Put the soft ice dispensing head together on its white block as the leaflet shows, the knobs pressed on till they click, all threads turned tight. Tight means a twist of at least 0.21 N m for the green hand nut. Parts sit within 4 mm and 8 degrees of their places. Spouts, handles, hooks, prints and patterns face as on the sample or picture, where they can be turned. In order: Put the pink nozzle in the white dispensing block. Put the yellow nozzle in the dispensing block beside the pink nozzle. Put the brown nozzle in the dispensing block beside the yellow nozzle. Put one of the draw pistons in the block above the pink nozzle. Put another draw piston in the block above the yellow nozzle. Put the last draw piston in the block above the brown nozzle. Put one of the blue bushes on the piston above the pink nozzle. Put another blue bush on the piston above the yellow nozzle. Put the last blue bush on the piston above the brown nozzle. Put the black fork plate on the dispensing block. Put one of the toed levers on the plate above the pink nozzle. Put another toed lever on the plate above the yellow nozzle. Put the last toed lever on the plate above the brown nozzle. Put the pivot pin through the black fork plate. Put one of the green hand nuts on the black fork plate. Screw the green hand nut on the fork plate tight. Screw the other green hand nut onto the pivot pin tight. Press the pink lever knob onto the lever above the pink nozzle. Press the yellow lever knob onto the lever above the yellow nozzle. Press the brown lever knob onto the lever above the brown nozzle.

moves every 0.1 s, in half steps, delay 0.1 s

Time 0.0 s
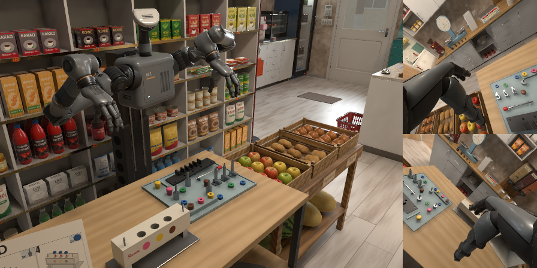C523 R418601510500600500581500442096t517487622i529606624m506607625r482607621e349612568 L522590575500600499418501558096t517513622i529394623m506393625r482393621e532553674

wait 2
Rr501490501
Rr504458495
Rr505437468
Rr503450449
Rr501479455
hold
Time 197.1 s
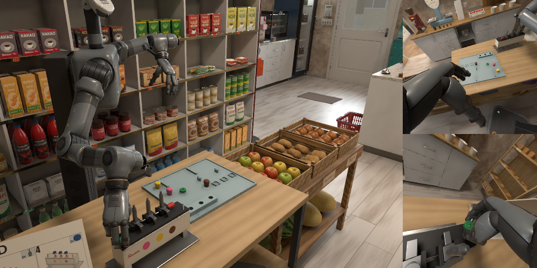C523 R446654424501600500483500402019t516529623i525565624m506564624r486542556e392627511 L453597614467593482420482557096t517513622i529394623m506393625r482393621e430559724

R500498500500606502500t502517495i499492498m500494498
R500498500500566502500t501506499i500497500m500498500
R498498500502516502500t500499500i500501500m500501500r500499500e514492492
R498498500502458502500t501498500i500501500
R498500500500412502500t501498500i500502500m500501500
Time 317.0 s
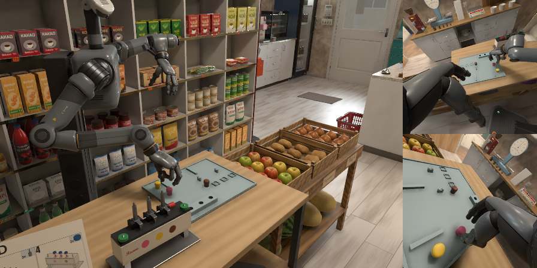C523 R468669525498600501596502473037t517520624i526574625m506574625r487540566e356621525 L453597614467593482420482557096t517513622i529394623m506393625r482393621e430559724

hold
hold
hold
R500512498
R500524498
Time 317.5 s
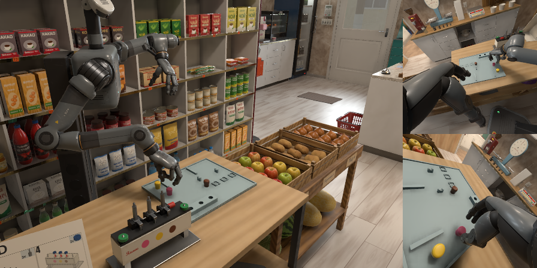C523 R468669525498600501596502473037t517520624i526574625m506574625r487540566e356624529 L453597614467593482420482557096t517513622i529394623m506393625r482393621e430559724

R500532498
R500536500
R500530500
R500522500t500503500i500497500m500497500
R500512500t500505500i500495500m500495500
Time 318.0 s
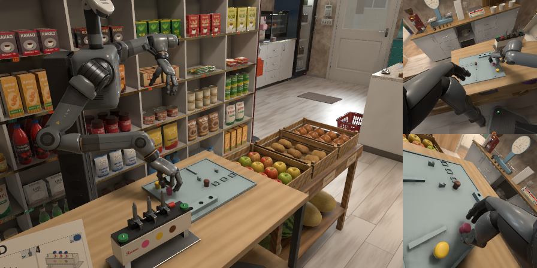C523 R468678524498600501596502473036t517520624i526573625m506573625r487540566e356625531 L453597614467593482420482557096t517513622i529394623m506393625r482393621e430559724

R500506500t500505500i500495500m500495500
Rt500505500i500495500m500495500
Rt500504500i500495500m500495500
Rt500504500i500495500m500495500
Rt500504500i499495500m500494500
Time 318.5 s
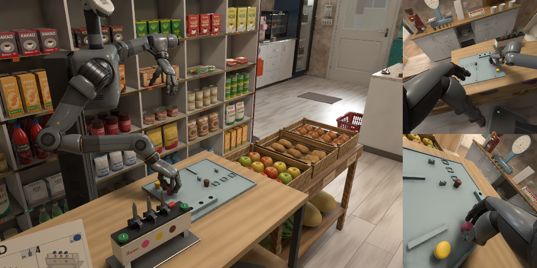C523 R468678524498600501596502473022t517527624i525566625m506565625r487540566e356625531 L453597614467593482420482557096t517513622i529394623m506393625r482393621e430559724

Rt500501500i500499500m500499500
Rt501517495i499492497m500493496r500500499
R500496500t504533486i499484494m500485492r500500497
R500476498t506543478i498478491m500479489
R501454494500502498500r500500497
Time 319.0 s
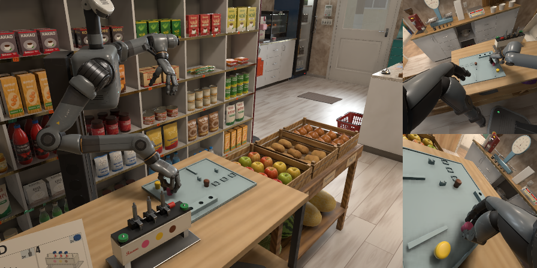C523 R468678524498600501596502473016t517530623i525563624m506563624r487540564e356625531 L453597614467593482420482557096t517513622i529394623m506393625r482393621e430559724

R504432478500506500500i498477491r500500497
R507418461500510500500m500478489r500500497
R510418445500512500500i498477490r500500497
R510422433500512500500
R510428423500512500500r500501497
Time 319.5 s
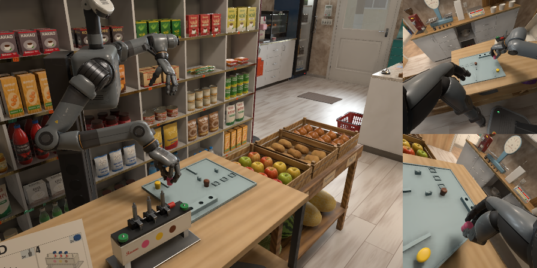C523 R470658515499600501594501466016t517531623i525563625m506563624r487540560e359623524 L453597614467593482420482557096t517513622i529394623m506393625r482393621e430559724

R507434416498512500500
R504440413498512500500
R498444410500512500500r500501499
R493450407500512502500
R489452406498512500500
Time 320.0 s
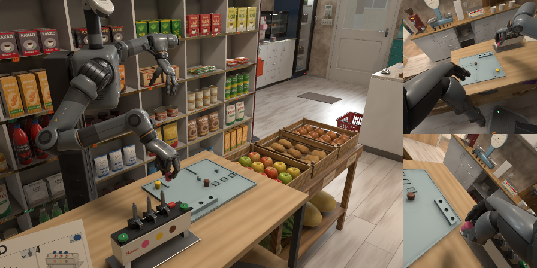C523 R470641491499600501589501455016t516531623i525563625m506563624r487542557e365621514 L453597614467593482420482557096t517513622i529394623m506393625r482393621e430559724

R479456405498514500500
R470460407498514500500
R462462410498512500500
R453468410500512500500
R449474411500512500500
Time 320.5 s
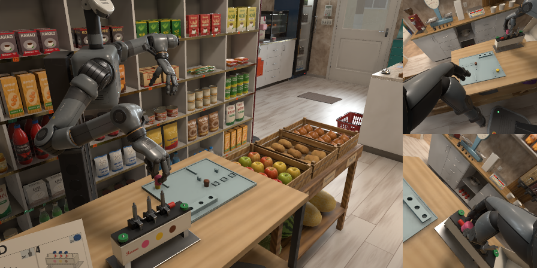C523 R461629464499600501583501444016t516531623i525563625m506563624r487542557e366616510 L453597614467593482420482557096t517513622i529394623m506393625r482393621e430559724

R451480414498512500500
R459490421498512500500
R469498433498510500500
R482506452
R492512468
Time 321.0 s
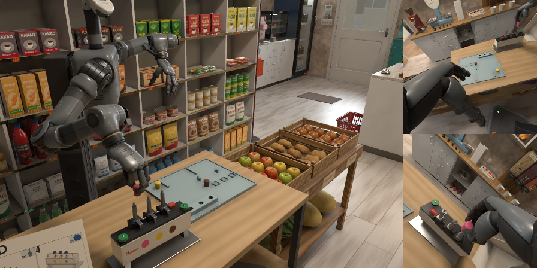C523 R452627445500600500578500437016t516531623i525563625m506563624r487542557e365614507 L453597614467593482420482557096t517513622i529394623m506393625r482393621e430559724

R497510485500502500500
hold
hold
hold
hold
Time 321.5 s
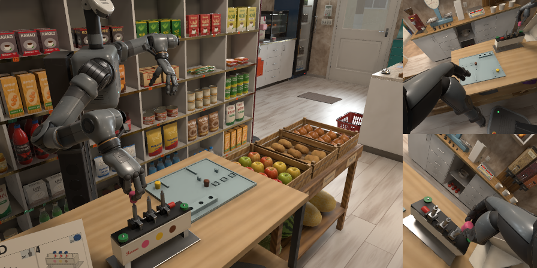C523 R451628442500600500577500436016t516531623i525563625m506563624r487542557e366614507 L453597614467593482420482557096t517513622i529394623m506393625r482393621e430559724

R497500504
R497500506
hold
R500504500
R500508500
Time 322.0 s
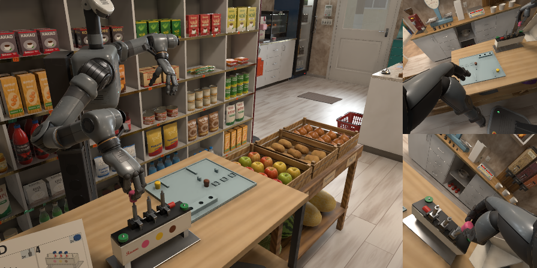C523 R451629443500600500577500436016t516531623i525563625m506563624r487542557e365614508 L453597614467593482420482557096t517513622i529394623m506393625r482393621e430559724

R500510500
R500510500
R500510500
R500510500
R500510500
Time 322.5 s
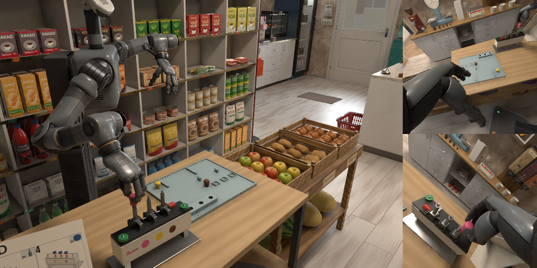C523 R451632443500600500577500436016t516531623i525563625m506563624r487542557e365615509 L453597614467593482420482557096t517513622i529394623m506393625r482393621e430559724

R500512500
R500510500
hold
hold
hold
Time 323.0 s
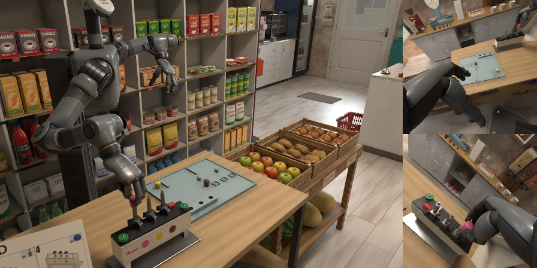C523 R451633443500600500577500436016t516531623i525563625m506563624r487542557e365615509 L453597614467593482420482557096t517513622i529394623m506393625r482393621e430559724

R500510500
R500516500
R500522502t508540479i498476490r500501500
R500528500502500502500
R500532498
R500534498t506541479i498477491m500479490
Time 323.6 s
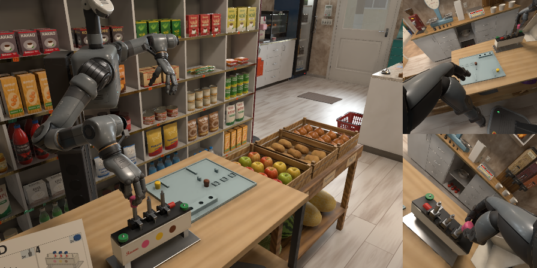C523 R451634443500600499577499437016t517531623i525563624m506563624r486543557e365616510 L453597615467593482420483557096t517513622i529394623m506393625r482393621e430559724

hold
hold
hold
R498522498
R498510498t504532486i499483494m500483493
R501502496t501511497i500494498m500494498
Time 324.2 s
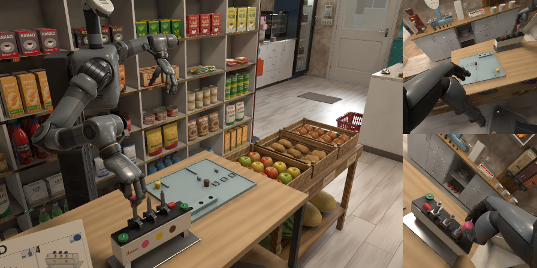C523 R451633443500600499577499436016t516531623i525563625m506563624r486543557e365616509 L453597615467593482420483557096t517513622i529394623m506393625r482393621e430559724

R500494498t500499500i500501500m500500499
Rt500499500m500501500
R498494502i500501500
hold
hold
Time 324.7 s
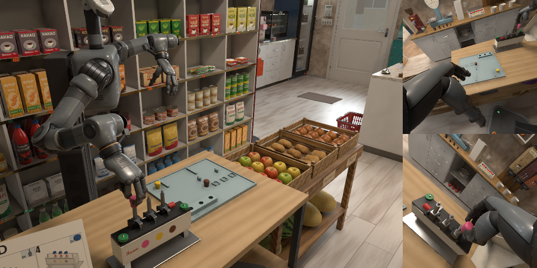C523 R451632443499600500577501436021t516528623i525566625m506565625r486543557e365615509 L453597614467593482420482557096t517513622i529394623m506393625r482393621e430559724

Rm500499499
Rt500498499i500503500m500503499
Rt501492499i501508499m500509499r500498504
Rt501492500i501508500m500509500r500499505
Rt501495501i500504500m500504501r500499505
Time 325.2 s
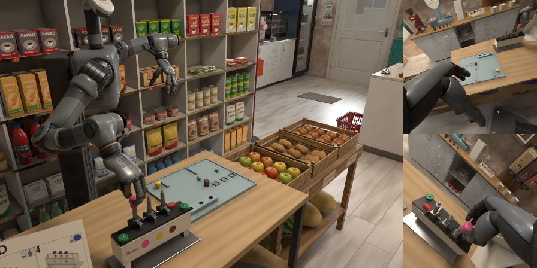C523 R451632443499600500577501436031t517524623i526571624m506571624r487542559e365615509 L453597614467593482420482557096t517513622i529394623m506393625r482393621e430559724

R500498502t500499501r500499505
R501482508i500499500m500498500r500499505
R503466519500496500500
R515468541500484500500
R530484560500472500500t500499500i500501500m500501500
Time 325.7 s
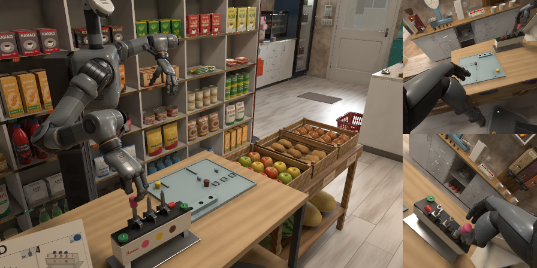C523 R451628446499600500579501438035t517521624i526573625m506572624r487540566e365614508 L453597614467593482420482557096t517513622i529394623m506393625r482393621e430559724

R545500565500464500500
R555510565500462500500
R555518565502462500500
R547524566502462500500e509498494
R534526571500462500500
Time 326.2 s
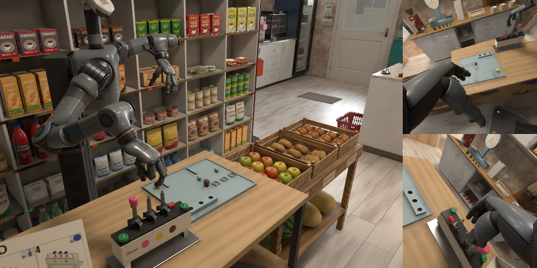C523 R464629464499600500595501468037t517520624i526574625m506573625r487540566e368614507 L453597614467593482420482557096t517513622i529394623m506393625r482393621e430559724

R520526577500464498500
R510526579500464498500
R499526581502462500500
R493526580502462500500
R490528579500462500500
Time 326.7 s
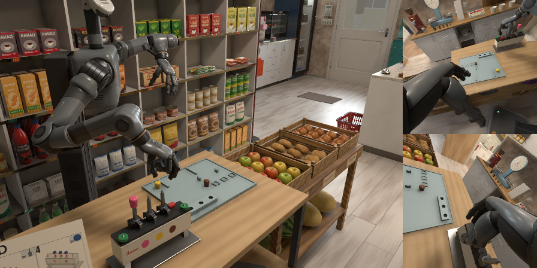C523 R468637485499600500600501503037t517520624i526574625m506573625r487540566e364616510 L453597614467593482420482557096t517513622i529394623m506393625r482393621e430559724

R484528578500462500500
R481526580502462500500
R479528580502464500500
R478530577502462500500
R476532575502462500500
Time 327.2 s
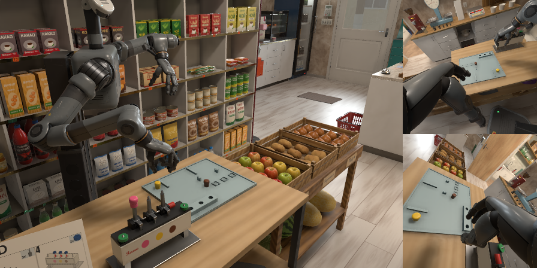C523 R464645506499600500593501537037t517520624i526574625m506573625r487540566e358615514 L453597614467593482420482557096t517513622i529394623m506393625r482393621e430559724

R478534575502462500500
R476536573500462500500
R477538571500464500500
R478544567502464500500
R479550561502464500500
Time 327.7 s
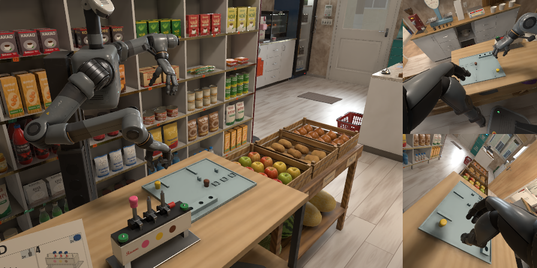C523 R457655526499600500574501567037t517520624i526574625m506573625r487540566e355614516 L453597614467593482420482557096t517513622i529394623m506393625r482393621e430559724

R483550546502468500500
R488546534500474500500
R492540519500482498500
R497534508500490500500
R499518504
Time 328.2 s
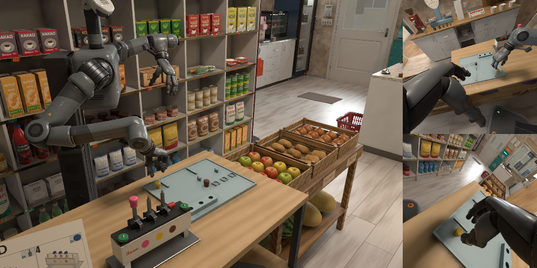C523 R454667536499600500556501583037t517520624i526574625m506573625r487540566e356614515 L453597614467593482420482557096t517513622i529394623m506393625r482393621e430559724

hold
hold
hold
R500512498500500498500
R501524496
R500532498
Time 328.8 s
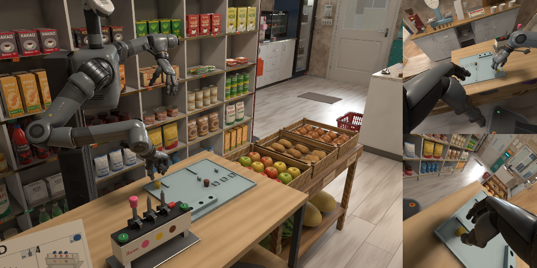C523 R454671536499600500555500583037t517520624i526574625m506573625r487540566e356615516 L453597614467593482420482557096t517513622i529394623m506393625r482393621e430559724

R500536498
R500530500
R500520500t500503500i500497500m500497500
R500510500t500505500i500495500m500495500
R500506500t500505500m500495500
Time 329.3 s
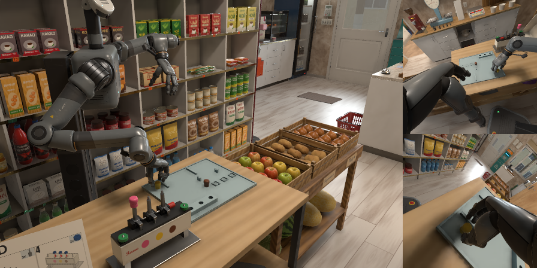C523 R454678536499600500555500583034t517521624i526572625m506572625r487540566e357616516 L453597614467593482420482557096t517513622i529394623m506393625r482393621e430559724

Rt500504500i500495500m500495500
Rt500504500i500495500m500495500
Rt500504500i500495500m500495500
Rt500504500i500495500m500495500
Rt500499500i500497500m500499500
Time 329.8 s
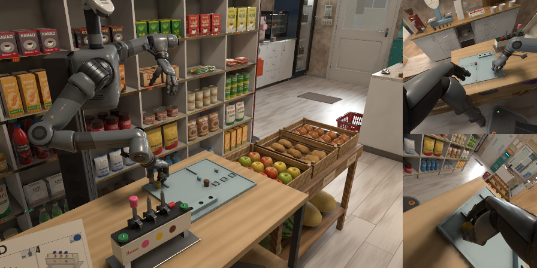C523 R454678536499600500555500583021t517527624i525565625m506564625r487540566e357616516 L453597614467593482420482557096t517513622i529394623m506393625r482393621e430559724

Rt501516495i499493498m500493497r500500499
R500496500t504533487i499485495m500486493r500500497
R500476498500502500500t506544478i498479491m500480489
R499452496500504500500t506541479r500500497
R499428486500512500500t506541479i498477490m500478489r500500497e484490501
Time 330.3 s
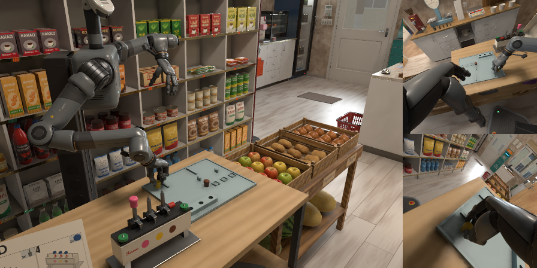C523 R454673535500600500556500583016t516531623i525563625m506563624r487541563e356615516 L453597614467593482420482557096t517513622i529394623m506393625r482393621e430559724

R501416474500520500500t507541479r500500497e483490505
R502428468500518500500r500500497
R502446468500514500500
R502454466500514500500r500501497e493476482
R503454460500514500500e489426447
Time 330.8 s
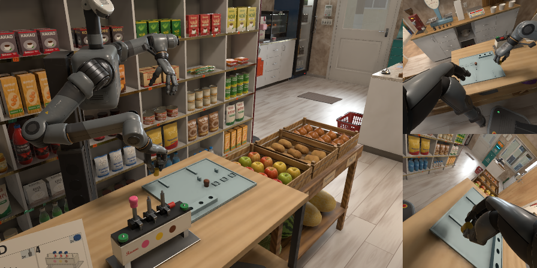C523 R454656528500600500567500574016t516531623i525563625m506563624r487541559e352611515 L453597614467593482420482557096t517513622i529394623m506393625r482393621e430559724

R504446446500518500500e493444462
R505438428500522500500r500501499e499486492
R508438414500524500500e511524508
R509444408500526500500e519530506
R509452404500526500500
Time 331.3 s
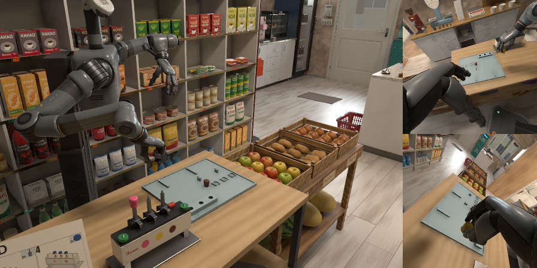C523 R456641510500600500580500560016t516531623i525563625m506563624r487542557e353607511 L453597614467593482420482557096t517513622i529394623m506393625r482393621e430559724

R508458400500524500500
R509462398500524500500
R509468398498524500500
R509472398498526500500
R509476396500526500500
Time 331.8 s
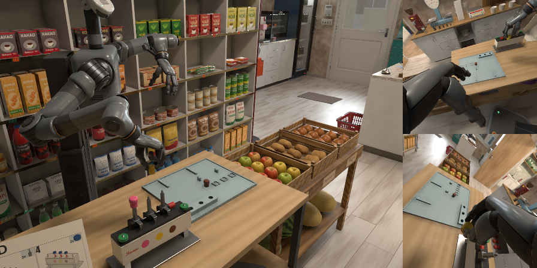C523 R458629480500600500593500537016t516531623i525563625m506563624r486542557e360605505 L453597614467593482420482557096t517513622i529394623m506393625r482393621e430559724

R509482396500524500500
R508486400498524500500
R506494412498520500500
R505500426498516500500
R503508448498512500500
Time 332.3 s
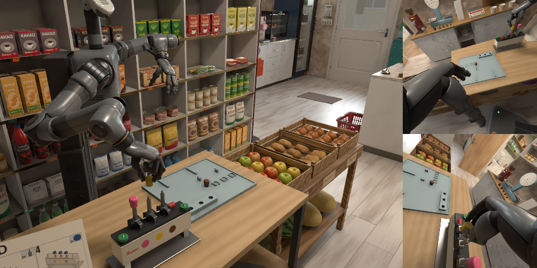C523 R460626457500600501598499519016t516531623i525563625m506563624r486542557e368602498 L453597614467593482420482557096t517513622i529394623m506393625r482393621e430559724

R504512468
R501508486498502500500
Rt508541479i498477490
hold
R500500502
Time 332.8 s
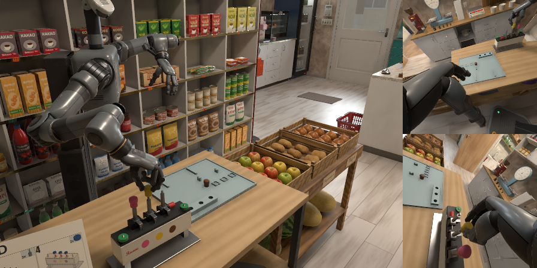C523 R460628450501600500599499515016t516531623i525563625m506562624r486542557e370602497 L453597614467593482420482557096t517513622i529394623m506393625r482393621e430559724

hold
hold
R502500500502500502500
R502500500501500506500
R502502500501500506500
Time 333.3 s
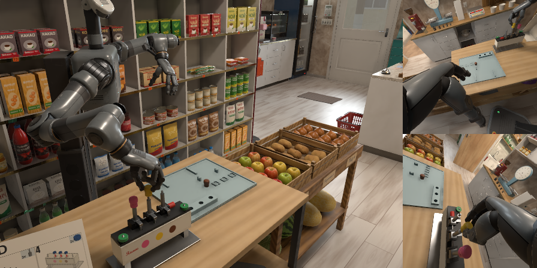C523 R461628451499600500599501515016t517530623i525563625m506562624r486542557e370602497 L453597614467593482420482557096t517513622i529394623m506393625r482393621e430559724

R502506500
R502510502
R500512500
R498510500
R500510500
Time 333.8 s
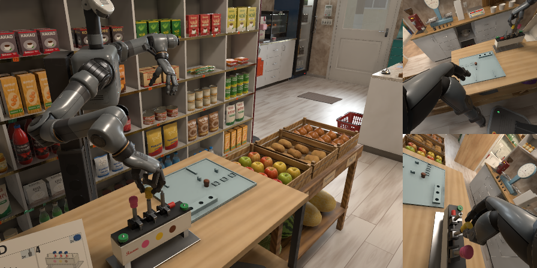C523 R461631451497600500599503515016t517530623i525563625m506562624r486542557e370602497 L453597614467593482420482557096t517513622i529394623m506393625r482393621e430559724

R500510500
R500510500e496498501
R500510502
hold
R498506500
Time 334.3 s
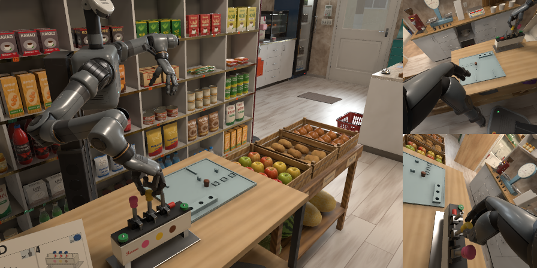C523 R461633451498600500599502515016t517530623i525563625m506562624r486542557e370602497 L453597614467593482420482557096t517513622i529394623m506393625r482393621e430559724

hold
hold
R500512498
R498518500
R498524500
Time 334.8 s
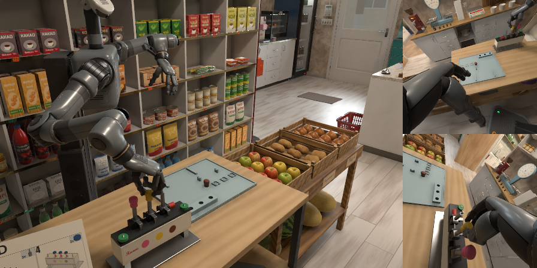C523 R461633451498600500599502515016t517530623i525563624m506562624r486542557e370602497 L453597615467593482420483557096t517513622i529394623m506393625r482393621e430559724

R498532498
R501536496t506542478m500479489
R499542496
R499544496
R499548496
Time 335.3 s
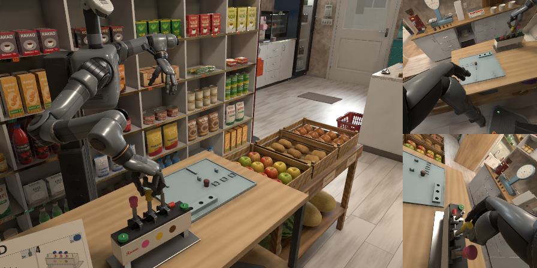C523 R461633451499600499599501515015t516530623i525562624m506562624r486542557e370603497 L452597615467593482420483557096t517513622i529394623m506393625r482393621e430559724

hold
R499546494
R499538494
R499528494
R499518494
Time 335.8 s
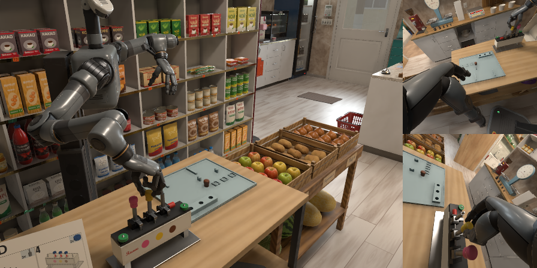C523 R461633451499600499599502515015t516530623i525562624m506562624r486542557e370603497 L452597615467593482420483557096t517513622i529394623m506393625r482393621e430559724

R499508496t505533486i499484494m500484493
R498500498t501512497i500494498m500494498
R500496498t500499500i500501500m500500499
R500494500i500501500m500501500
hold
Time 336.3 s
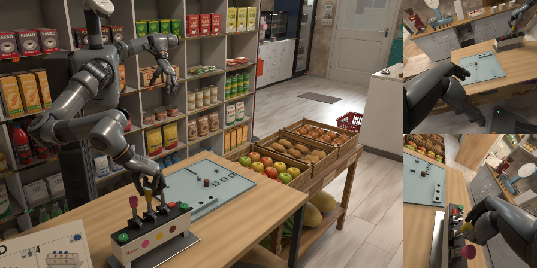C523 R461633451497600500599503515020t516527623i525564624m506563624r486542557e370602497 L453597614467593482420482557096t517513622i529394623m506393625r482393621e430559724

hold
Rm500499499
Rt501503500m500499500r500498510
Rt501504500i500499500m500498500r500499505
Rt500501500m500499500r500501500
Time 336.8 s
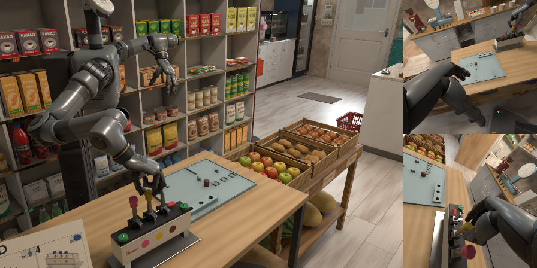C523 R461632451497600500599503515020t516528624i525564624m506564625r487541563e370602497 L453597614467593482420482557096t517513622i529394623m506393625r482393621e430559724

Rt500499500i500501500m500501500r500502494
Rt500498500m500502500
Rt500498500i500502500m500502500
Rt500497500i500503500m500503500
Rt500495500i501506500m500506500r500499501
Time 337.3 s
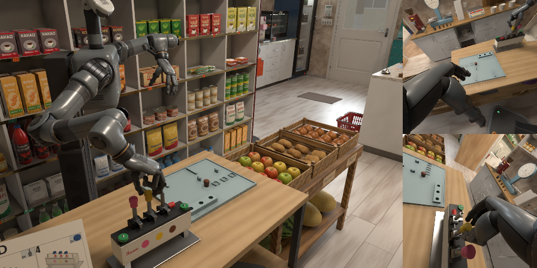C523 R461632451497600500599503515025t516525624i525567625m506566625r486543557e370602497 L453597614467593482420482557096t517513622i529394623m506393625r482393621e430559724

Rt500497500r500499504
Rt501498500m500504500r500498506
Rr500499506
R500498502i500501500r500499505
R503482507
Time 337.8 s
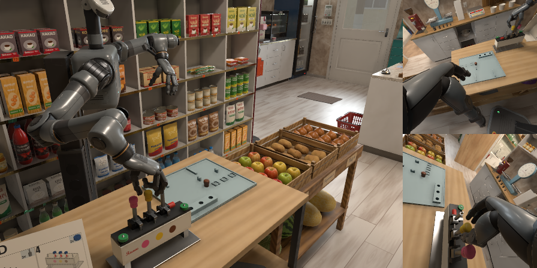C523 R461632451497600500599503515034t517522624i526572625m506572625r487540565e370602497 L453597614467593482420482557096t517513622i529394623m506393625r482393621e430559724

R509466518r500500502
R522468547
R535484576t500499500i500501500m500501500
R544498591
R548504594e500504502
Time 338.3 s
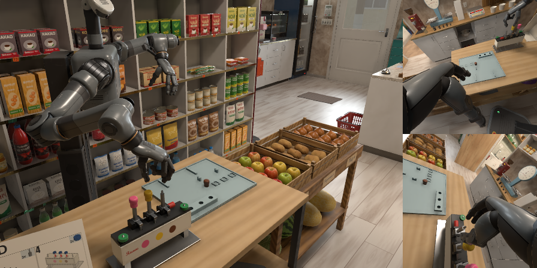C523 R468627465497600500599503515036t517521624i526573625m506573625r487540567e370602497 L453597614467593482420482557096t517513622i529394623m506393625r482393621e430559724

R548510594
R546516594
R546520594500500498500
R546522594
R546526594
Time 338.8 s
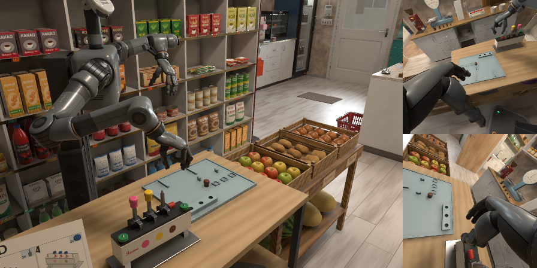C523 R481631491498600500599502515036t517521624i526573625m506573625r487540567e373604497 L453597614467593482420482557096t517513622i529394623m506393625r482393621e430559724

R546528592
R545532589
R543536589
R543540587
R543544585
